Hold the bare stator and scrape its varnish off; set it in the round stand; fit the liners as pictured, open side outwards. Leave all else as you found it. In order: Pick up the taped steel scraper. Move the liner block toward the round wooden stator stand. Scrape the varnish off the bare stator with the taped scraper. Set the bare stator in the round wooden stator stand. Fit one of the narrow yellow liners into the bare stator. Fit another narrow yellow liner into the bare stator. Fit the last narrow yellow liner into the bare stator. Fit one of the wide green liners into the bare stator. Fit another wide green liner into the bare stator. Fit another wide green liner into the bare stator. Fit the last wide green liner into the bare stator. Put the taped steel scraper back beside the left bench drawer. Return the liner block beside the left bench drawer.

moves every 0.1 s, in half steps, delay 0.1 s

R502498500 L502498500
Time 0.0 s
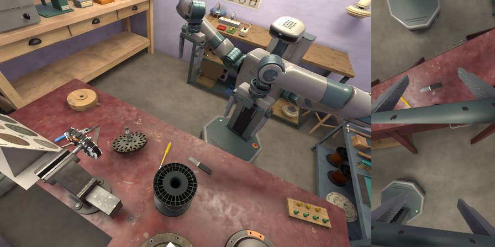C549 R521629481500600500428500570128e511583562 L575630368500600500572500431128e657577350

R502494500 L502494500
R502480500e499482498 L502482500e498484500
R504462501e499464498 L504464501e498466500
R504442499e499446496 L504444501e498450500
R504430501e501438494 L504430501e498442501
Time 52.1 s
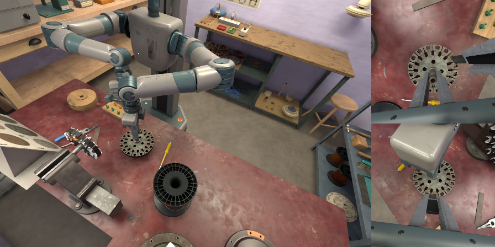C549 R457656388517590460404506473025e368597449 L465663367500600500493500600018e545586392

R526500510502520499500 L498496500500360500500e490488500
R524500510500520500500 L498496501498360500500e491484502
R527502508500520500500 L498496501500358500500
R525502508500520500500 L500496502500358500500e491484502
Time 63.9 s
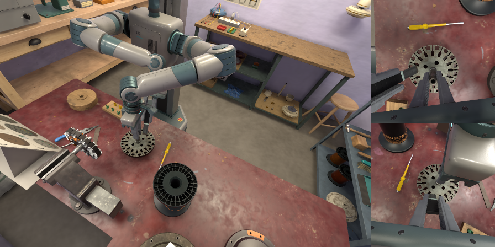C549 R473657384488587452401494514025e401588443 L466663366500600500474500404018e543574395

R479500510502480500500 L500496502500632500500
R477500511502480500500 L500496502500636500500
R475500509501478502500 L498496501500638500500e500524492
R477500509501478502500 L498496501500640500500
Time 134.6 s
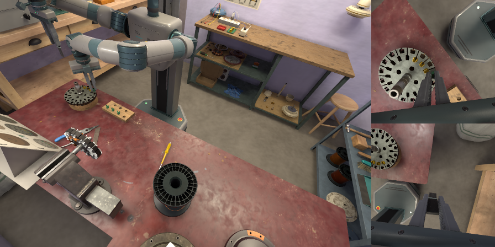C549 R332632490500600501411500546025e305595563 L389668445500600500584500555009e462585404

hold
L502498500
hold
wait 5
L501498502498500500508
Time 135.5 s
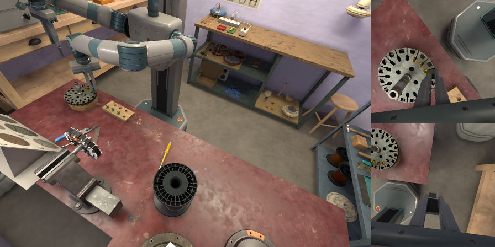C549 R332632490500600501411500546025e305595563 L389668445500600500584500555009e462586403

hold
hold
L502498500500500500500
L502494500
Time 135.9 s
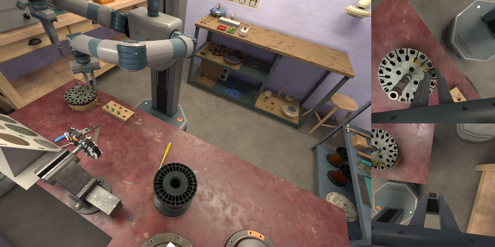C549 R332632490500600501411500546025e305595563 L389668445500600500584500555017e461585404

L502488500
L507484504
L516486510
L524494514
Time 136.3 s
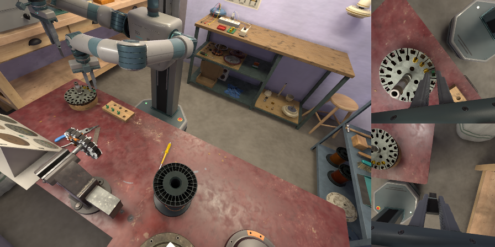C549 R332632490500600501411500546025e305595563 L389667445500600500584500555017e462585404

L520504511
L513510507
L505512503
L502512500
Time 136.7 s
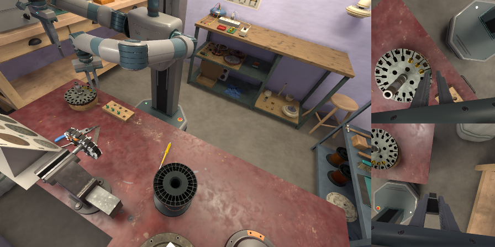C549 R332632490500600501411500546025e305595563 L391668447500600500584500555017e463584403

hold
L502498500
L504484501
L509474496500498500500
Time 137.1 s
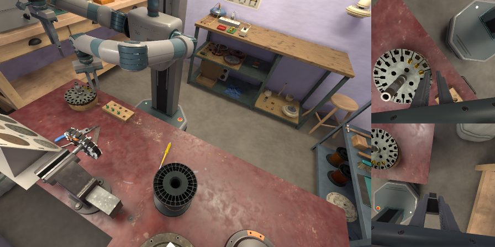C549 R332632490500600501411500546025e305595563 L391669447500600500584500555017e462585403

L524470483500492500500
L545474465500484500500
L569482442500474500500
L589490426500468500503e600484458
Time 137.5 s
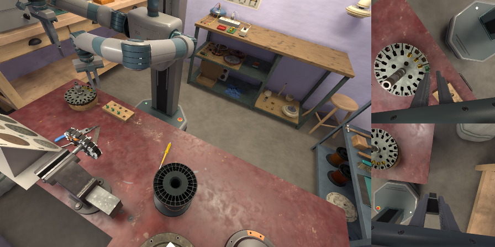C549 R332632490500600500411500546025e305595563 L395665444500600500581500559017e466583402

L602494415500462500500
L609496410500460500500
L612498409500458500500
L609500412500460500500
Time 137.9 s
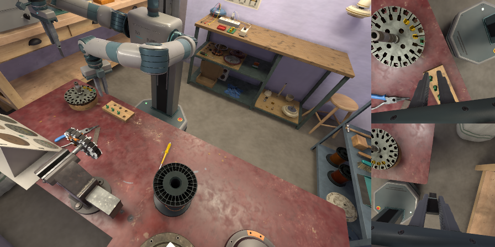C549 R332632490500600500411500546025e305595563 L410664431500600500568500574020e483581395

L601504419500462500500
L586508432500468498500
L563520449500476498500e566512489
L543530467500484498500
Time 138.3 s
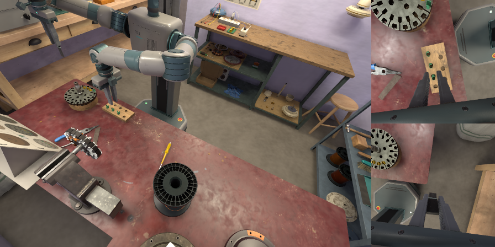C549 R332631490500600500411500546025e305595564 L425665418499600500552500586020e503582390

L523536483
L512532493
hold
hold
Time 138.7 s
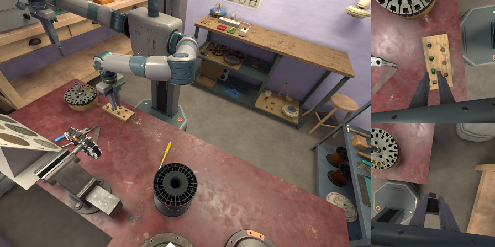C549 R332632490500600501411500546025e305595564 L429670415500600500547500588020e508584389

hold
hold
L502506500
L502514500
L502524500
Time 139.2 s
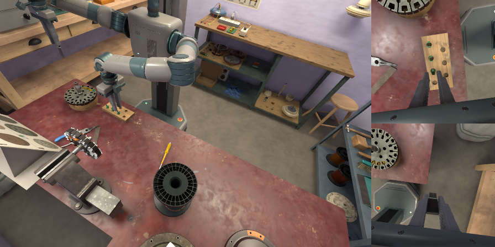C549 R332632490500600501411500546025e305595564 L429671415500600500547500588020e508585389

L502528500
L502528500
L502524500
L502518500
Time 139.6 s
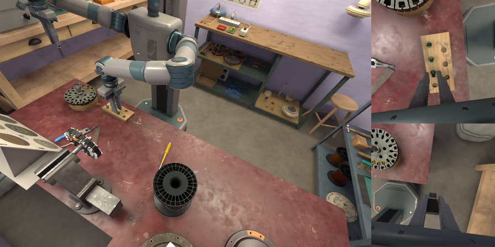C549 R332632490500600501411500546025e305595564 L429676415500600500547500588020e508588388

hold
hold
hold
hold
L502498500500500502488
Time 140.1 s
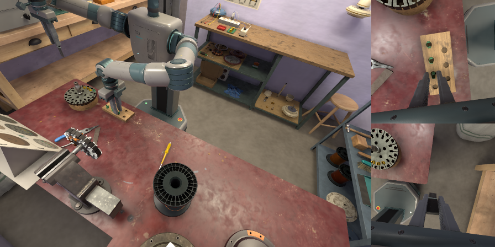C549 R332632490500600501411500546025e305595564 L429678415500600500547500588020e507589388

hold
hold
hold
L502492500
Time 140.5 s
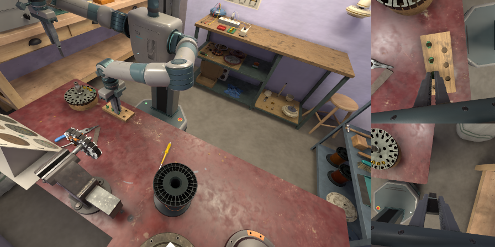C549 R332632490500600501411500546025e305595564 L429678415499600500547500588009e508589388

L502480500
L502460500
L503440503
L496426507e497454512
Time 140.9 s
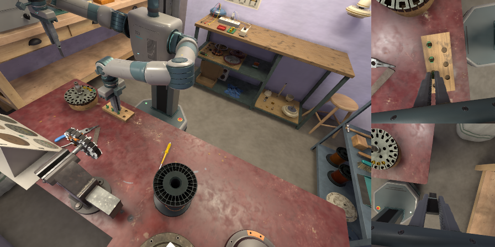C549 R332632490500600501411500546025e305595564 L429674415499600500547500588009e508588388

L484418517500502500500
L464428533
L439448551500504498500
L418470569500506498500
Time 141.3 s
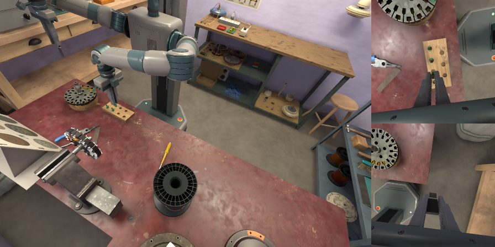C549 R332631490500600501411500546025e305595564 L426663417499600500548500588009e507581390

L404486578500508500500
L396494585500508500500e371490536
L394498586500508502500
L393498588500508502500
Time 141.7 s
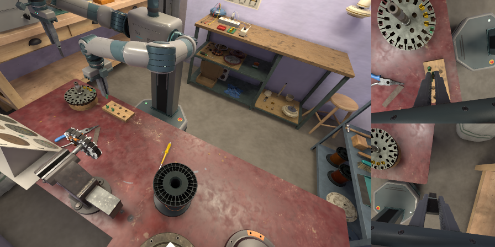C549 R332632490500600501411500546025e305595564 L411660429501600500551500586009e489578394

L393498588500508502500
L400498586500508502500
L408498577
L425502565500506502500
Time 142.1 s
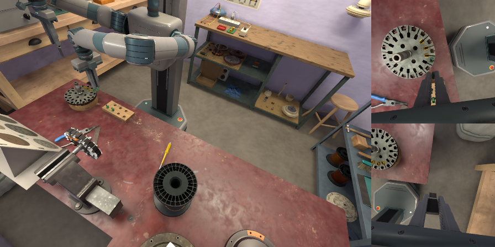C549 R332632490500600501411500546025e305595563 L394660443501600500555500584009e469577402

L444508546
L464516531
L482522516
L494522509
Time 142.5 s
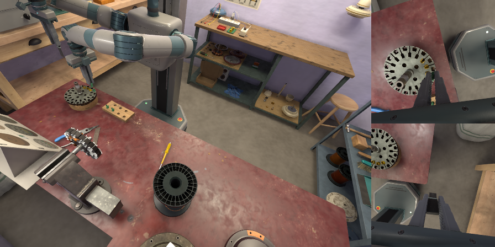C549 R332632490500600501411500546025e305595563 L385662450500600500557500582009e458579408

L499514504
hold
hold
hold
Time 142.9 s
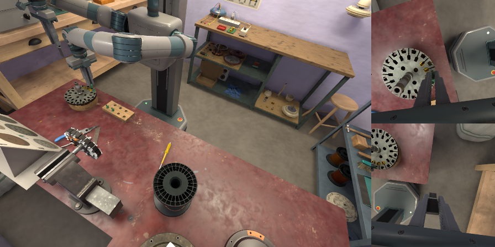C549 R332632490500600501411500546025e305595563 L384664451500600500557500583009e456581409

hold
L502502500
L501504502
L501508502
L501510502
L502512500
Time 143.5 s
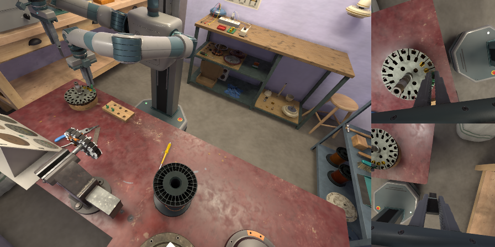C549 R332632490500600501411500546025e305595563 L384665451500600500557500583009e456581409

L502514500
L502514500e496506501
L504512501
L503508503
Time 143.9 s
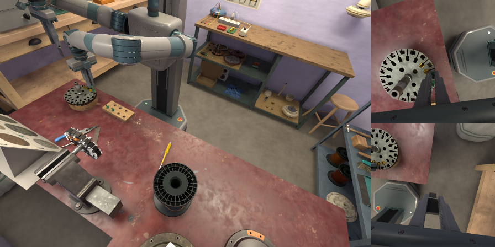C549 R332632490500600501411500546025e305595563 L384667451500600500557500583009e456583408

hold
hold
L502498500
hold
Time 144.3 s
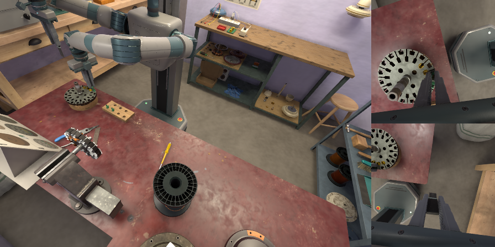C549 R332632490500600501411500546025e305595563 L384669451500600500557500582009e455582409

L502498500
L502498500500500500508
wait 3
L502496500
L502488500
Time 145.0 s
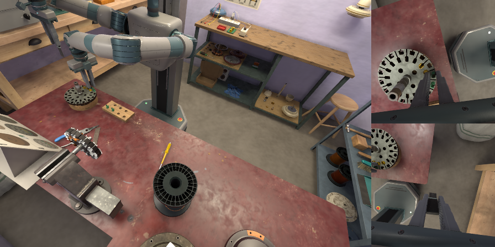C549 R332632490500600501411500546025e305595563 L384669451500600500557500582017e455583409

L505482503
L511484513
L516492520
L514502520
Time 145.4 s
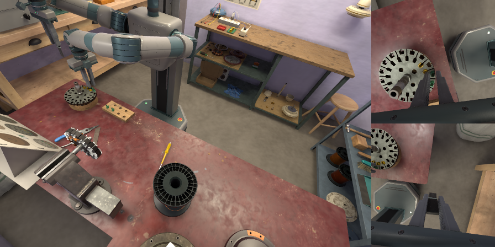C549 R332632490500600501411500546025e305595563 L384667451500600500557500583017e456581409

L509508512
L505512505
L504512501
L504508501
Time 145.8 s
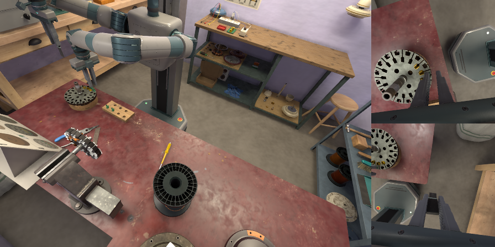C549 R332632490500600501411500546025e305595563 L385668453500600500557500582017e456581409

L504500501
L504486501
L507476496
L520470484500498500500
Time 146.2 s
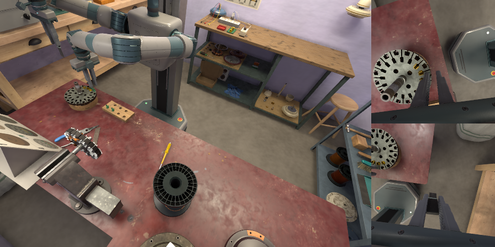C549 R332632490500600501411500546025e305595563 L386668453500600500557500582017e455582409

L539472466
L563480443500494500500
L580488422500494500503
L595494411500492500500e607496445
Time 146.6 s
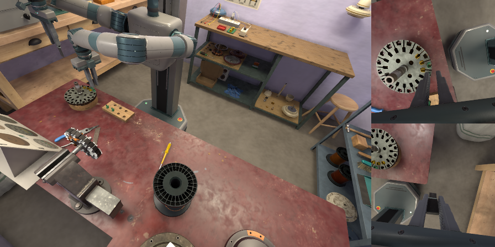C549 R332632490500600500411500546025e305595563 L391664448500600500555500583017e461580406

L600498406500492500500e615498447
L602498405500490500500e620500450
L602500407500490498500e619504456
L594502413500492498500
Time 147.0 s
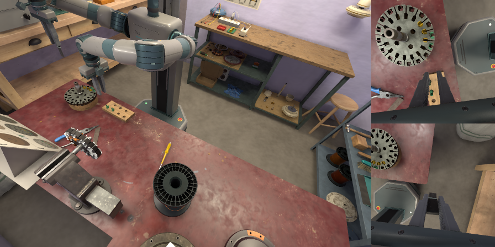C549 R332631490500600500411500546025e305595563 L406664433499600500551501586020e479579397

L581508424500492498500
L560520444
L542530462
L523536481
